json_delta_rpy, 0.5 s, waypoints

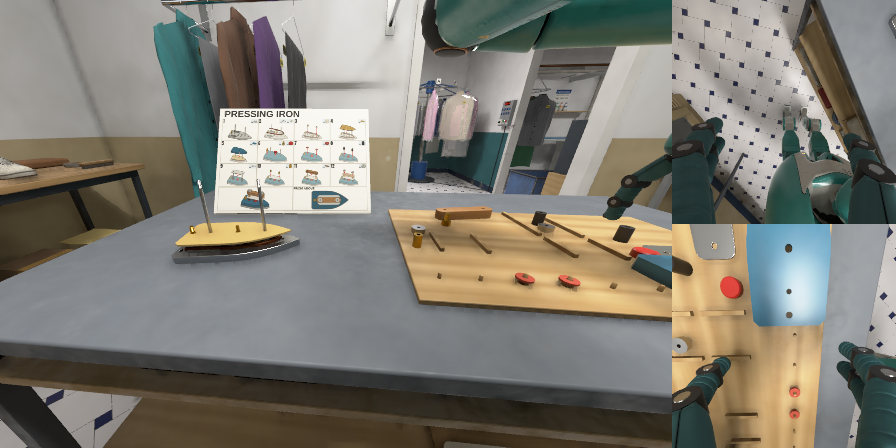R -12 -552 94, 1 1 -100, -56 83 0, 118, tips 0 -68 145, 12 67 147, -12 67 146. L 338 155 307, 0 -1 -100, 0 -100 1, 126, tips 0 75 145, 12 -74 147, -12 -74 147. Base. Head -52 23. Camera 165 -73 212, 57 -72 -39, -78 -62 0

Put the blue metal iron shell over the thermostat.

{"right": {"position": {"x": -92.9, "y": -48.9, "z": -11.7}, "rotation": {"roll": -0.4, "pitch": -0.1, "yaw": -1.4}, "index": {"index_x": 0.0, "index_y": -0.5, "index_z": -0.2}, "middle": {"middle_x": 0.0, "middle_y": 0.4, "middle_z": -0.1}}, "left": {"position": {"x": -0.1, "y": 0.0, "z": 0.1}, "rotation": {"roll": 0.1, "pitch": 0.0, "yaw": 0.0}}, "base": {"forward": -0.1, "left": 0.1, "turn_left": 0.0}, "head": {"pan": 0.1, "tilt": 0.0}}
